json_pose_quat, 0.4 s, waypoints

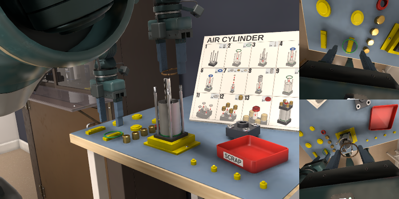R 451 11 207, 1 0 -100, -8 -100 0, 56. L 387 212 56, 0 1 -100, 1 -100 -1, 70. Base. Camera -113 -530 310, 65 73 -22, 73 -68 -8
{"right": {"position": [0.451, 0.011, 0.207], "rotation": [0.001, -0.999, 0.038, -0.007], "gripper": 0.056}, "left": {"position": [0.387, 0.212, 0.056], "rotation": [0.004, -1.000, -0.006, -0.001], "gripper": 0.070}, "base": [0.000, 0.000, 0.000]}

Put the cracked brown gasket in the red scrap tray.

{"right": {"position": [0.468, -0.089, 0.212], "rotation": [0.003, -0.960, 0.280, -0.005], "gripper": 0.052}}
